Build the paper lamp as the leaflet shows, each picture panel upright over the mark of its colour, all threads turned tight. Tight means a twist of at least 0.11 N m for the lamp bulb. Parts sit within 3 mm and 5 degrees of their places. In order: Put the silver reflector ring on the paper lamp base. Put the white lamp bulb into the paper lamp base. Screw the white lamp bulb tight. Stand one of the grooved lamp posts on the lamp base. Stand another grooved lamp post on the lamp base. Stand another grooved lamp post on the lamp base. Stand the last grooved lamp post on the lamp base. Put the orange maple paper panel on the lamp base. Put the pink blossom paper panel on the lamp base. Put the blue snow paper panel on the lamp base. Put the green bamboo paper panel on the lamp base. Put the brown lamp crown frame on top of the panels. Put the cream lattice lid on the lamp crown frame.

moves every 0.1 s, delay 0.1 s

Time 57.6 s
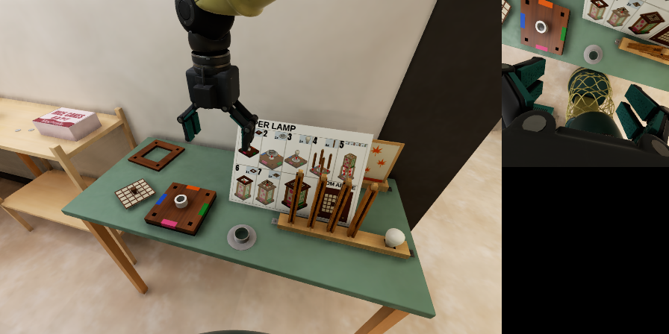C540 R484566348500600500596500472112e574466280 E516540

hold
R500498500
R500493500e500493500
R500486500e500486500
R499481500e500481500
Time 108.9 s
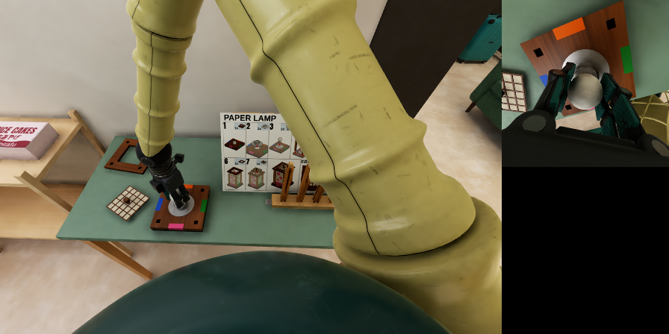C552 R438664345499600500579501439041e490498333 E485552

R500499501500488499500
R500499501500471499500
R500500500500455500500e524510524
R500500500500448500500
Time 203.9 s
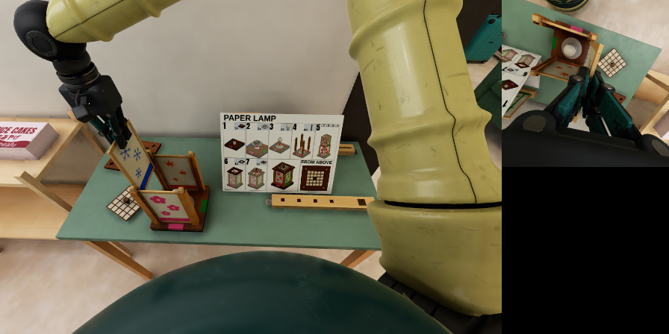C552 R422599345500600500400500503004e536504356 E485552

R501541500e492517509
R500540500e491516508
R500540499e489517508
R500538499e489516507
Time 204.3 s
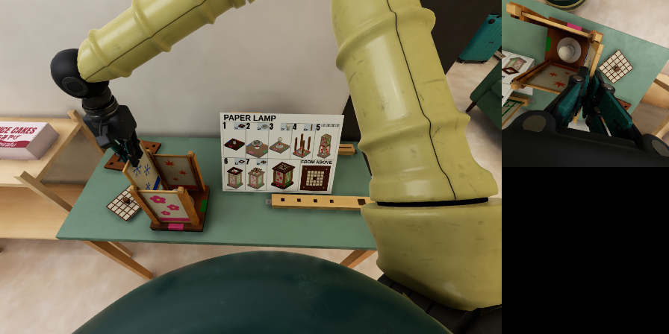C552 R422616345500600500400500503004e532511360 E485552

R500532499
R500524500
R500516500
R501510500
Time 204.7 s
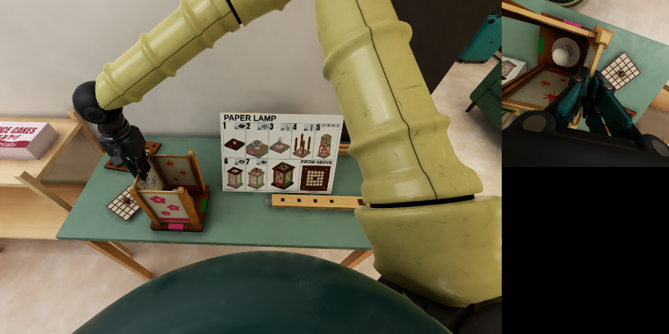C552 R422629345500600500400500503004e528516362 E485552

R500504500
hold
hold
R500501499500500500528
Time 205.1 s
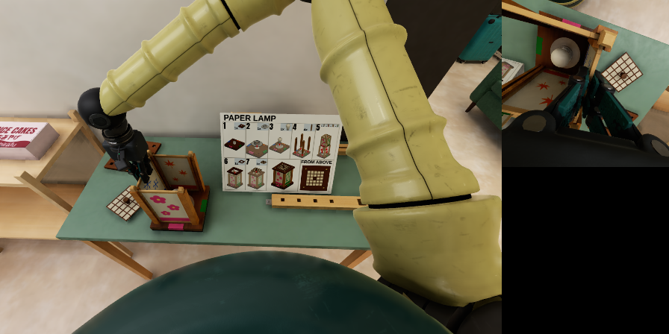C552 R422631345499600500400499503004e528516362 E485552

hold
hold
hold
hold
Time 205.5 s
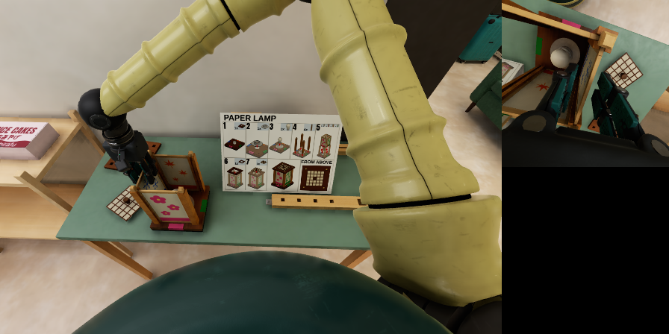C552 R422631345499600500400499503034e528517362 E485552

hold
R500487500
R500473501e510489497
R505462506500505500500e518484495
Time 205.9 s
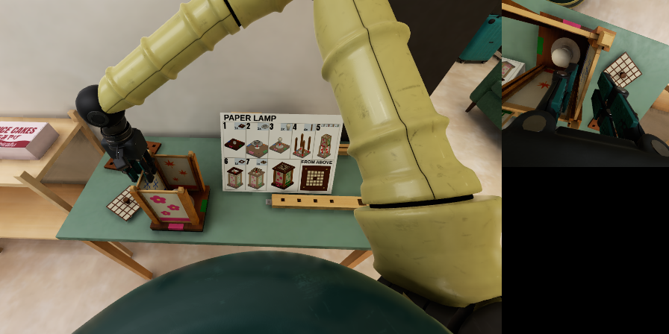C552 R422626345499600501400499503034e530514361 E485552

R512460513500511500500e524480494
R521465523500514500500e531482495
R529475530500516500500e535487497
R532486533499517500500
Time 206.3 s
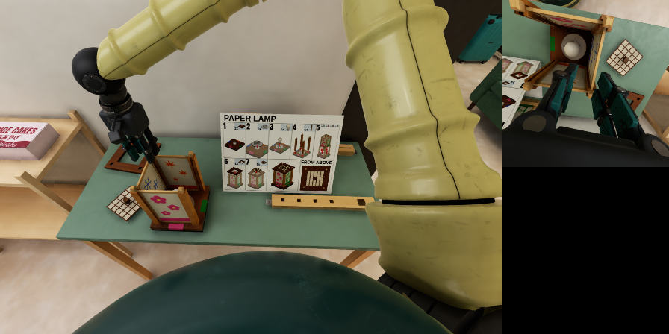C552 R431611355499600501403499523034e543507359 E485552

R532492533499517499500
R531497532500517499500
R530498531500517499500e527498499
R529499530500518499500e525500500
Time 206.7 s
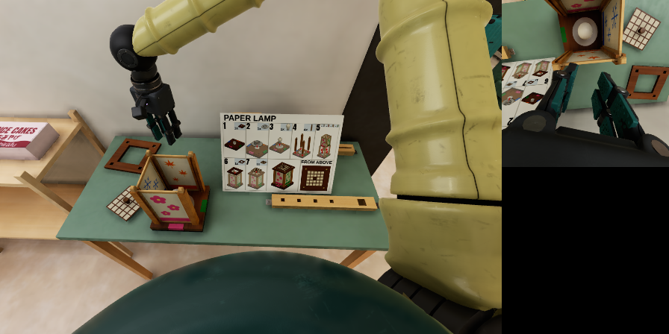C552 R445609369499600500412499547034e556505359 E485552

R529500530500518500500e523499498
R527500529501517500500e522498497
R527499528501517499500e520499498
R527499529500517499500
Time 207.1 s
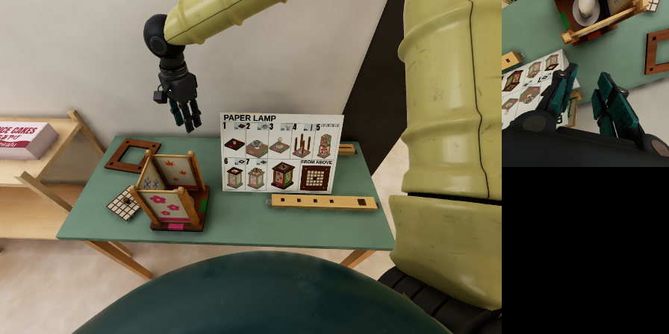C552 R457609382500600500428499569034e566505358 E485552

R527500529500517500500
R527500528500518500500
R528498528500518499500e517501497
R528498529500517499500e516502498
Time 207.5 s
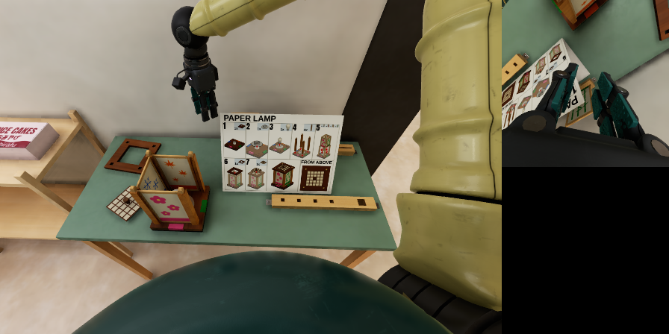C552 R469608395500600500449500586034e574505357 E485552

R528500530500517500500e515502498
R529501532501517500500e515502498
R530502532501517499500e514503499
R532504533500518499500e513505500
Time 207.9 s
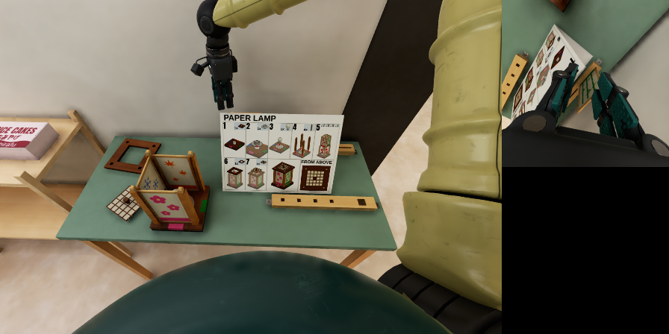C552 R482609409500600500472500596034e581506356 E485552

R532510533500517500500e512508502
R530519531500516500500e509511504
R526526527501514499500e505514507
R515528517501511499500
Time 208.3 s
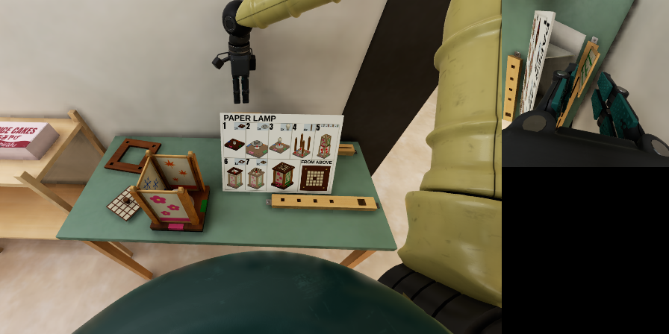C552 R494616422500600500497500600034e585511358 E485552

R506525507500507500500
R501513501501504500500
hold
R500499499
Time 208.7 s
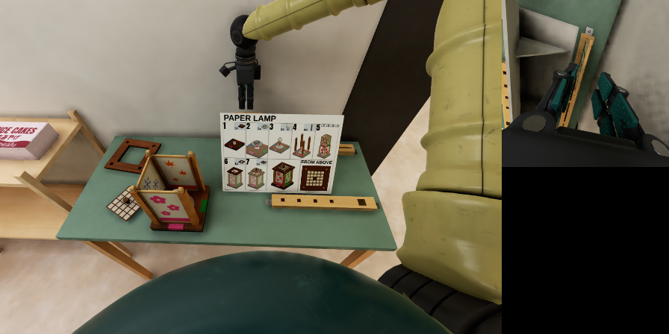C552 R497623424500600500504500600034e584513360 E485552

hold
R499502499
R498508495
R498515492500499500500
